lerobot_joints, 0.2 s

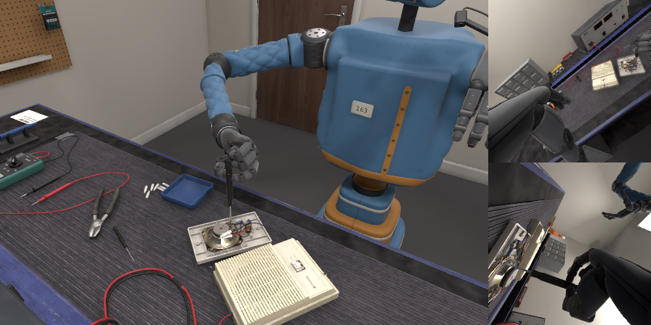R joints 81 57 -90 101 -103 -16 106, 655 -178 140, 98 18 -8, -15 96 25, 0, tips 17 35 107, 25 56 110, 6 45 64, -14 43 56. L joints 114 51 -67 125 85 -104 71, 439 201 280, 0 0 -100, -100 0 0, 96, tips 17 13 122, 29 -106 123, 6 -107 125, -18 -107 121. Torso joints 328. Camera 1105 159 548, -69 -46 -55, -55 83 0
{"right_j1.pos": 80.6, "right_j2.pos": 56.6, "right_j3.pos": -90.2, "right_j4.pos": 101.1, "right_j5.pos": -102.7, "right_j6.pos": -16.4, "right_j7.pos": 105.7, "right_grip.pos": 0, "right_thumb_x.pos": 16.6, "right_thumb_y.pos": 34.9, "right_thumb_z.pos": 107.1, "right_index_x.pos": 24.7, "right_index_y.pos": 55.7, "right_index_z.pos": 109.8, "right_middle_x.pos": 5.6, "right_middle_y.pos": 44.7, "right_middle_z.pos": 63.7, "right_ring_x.pos": -13.6, "right_ring_y.pos": 43.2, "right_ring_z.pos": 56.4, "left_j1.pos": 114.5, "left_j2.pos": 50.6, "left_j3.pos": -66.8, "left_j4.pos": 124.6, "left_j5.pos": 84.7, "left_j6.pos": -103.6, "left_j7.pos": 71.0, "left_grip.pos": 100, "left_thumb_x.pos": 16.9, "left_thumb_y.pos": 12.6, "left_thumb_z.pos": 122.0, "left_index_x.pos": 29.1, "left_index_y.pos": -106.0, "left_index_z.pos": 123.5, "left_middle_x.pos": 5.6, "left_middle_y.pos": -106.9, "left_middle_z.pos": 124.6, "left_ring_x.pos": -18.0, "left_ring_y.pos": -107.0, "left_ring_z.pos": 121.0, "t1.pos": 327.6}

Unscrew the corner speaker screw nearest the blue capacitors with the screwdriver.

{"right_j1.pos": 89.5, "right_j2.pos": 55.7, "right_j3.pos": -102.0, "right_j4.pos": 96.8, "right_j5.pos": -119.5, "right_j6.pos": -23.6, "right_j7.pos": 126.2, "right_grip.pos": 0, "right_thumb_x.pos": 20.5, "right_thumb_y.pos": 46.9, "right_thumb_z.pos": 102.2, "right_index_x.pos": 23.7, "right_index_y.pos": 41.7, "right_index_z.pos": 99.4, "right_middle_x.pos": 5.6, "right_middle_y.pos": 44.7, "right_middle_z.pos": 63.8, "right_ring_x.pos": -13.5, "right_ring_y.pos": 43.3, "right_ring_z.pos": 56.4, "left_j1.pos": 114.5, "left_j2.pos": 50.5, "left_j3.pos": -66.9, "left_j4.pos": 124.6, "left_j5.pos": 84.7, "left_j6.pos": -103.6, "left_j7.pos": 71.0, "left_grip.pos": 100, "left_thumb_x.pos": 16.9, "left_thumb_y.pos": 12.6, "left_thumb_z.pos": 122.0, "left_index_x.pos": 29.1, "left_index_y.pos": -106.0, "left_index_z.pos": 123.5, "left_middle_x.pos": 5.6, "left_middle_y.pos": -106.9, "left_middle_z.pos": 124.6, "left_ring_x.pos": -18.0, "left_ring_y.pos": -107.0, "left_ring_z.pos": 121.0, "t1.pos": 327.5}
